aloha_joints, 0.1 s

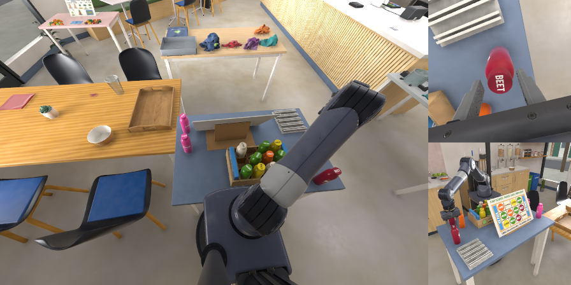R joints 52 63 43 0 75 -50, 447 -493 995, -1 0 -100, -2 -100 0, 52. Torso joints 590. Base. Head -6 57. Camera 10 144 1602, 54 -6 -84, -11 -99 0
[0.902, 1.098, 0.743, -0.008, 1.302, -0.876, 0.47, 0.590, 0.000, 0.000, 0.000, -0.108, 0.999]

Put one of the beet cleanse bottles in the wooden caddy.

[0.903, 1.113, 0.760, -0.007, 1.267, -0.876, 0.47, 0.590, 0.000, 0.000, 0.000, -0.109, 0.998]
